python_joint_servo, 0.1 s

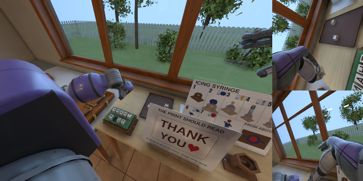R joints 72 39 -21 118 -92 64 -127, 428 -33 492, -11 85 -52, 89 32 33, 96, tips 15 -12 123, 21 106 124, 4 106 125, -13 107 122. L joints 14 64 -4 126 35 -79 11, 402 380 147, 0 43 -90, -97 23 11, 8, tips 15 -31 124, 15 -63 125, 7 -45 63, -10 -43 56. Torso joints 515. Base. Camera 99 52 560, 60 46 -65, 61 -79 0
right.servo_j([1.255, 0.688, -0.374, 2.054, -1.612, 1.124, -2.218])
right.gripper.move(0.096)
right.move_thumb(0.015, -0.012, 0.123)
right.move_index(0.021, 0.106, 0.124)
right.move_middle(0.004, 0.106, 0.125)
right.move_ring(-0.013, 0.107, 0.122)
left.servo_j([0.237, 1.116, -0.074, 2.205, 0.619, -1.383, 0.201])
left.gripper.move(0.008)
left.move_thumb(0.015, -0.031, 0.124)
left.move_index(0.015, -0.063, 0.125)
left.move_middle(0.007, -0.045, 0.063)
left.move_ring(-0.010, -0.043, 0.056)
torso.move(0.515)
base.move(0.000, 0.000, 0.000)

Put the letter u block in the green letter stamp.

right.servo_j([1.254, 0.690, -0.373, 2.056, -1.613, 1.123, -2.216])
left.servo_j([0.236, 1.117, -0.074, 2.206, 0.618, -1.384, 0.201])
left.gripper.move(0.000)
left.move_thumb(0.018, -0.060, 0.112)
left.move_index(0.021, -0.035, 0.113)
left.move_ring(-0.010, -0.042, 0.057)
base.move(-0.022, -0.006, 0.102)
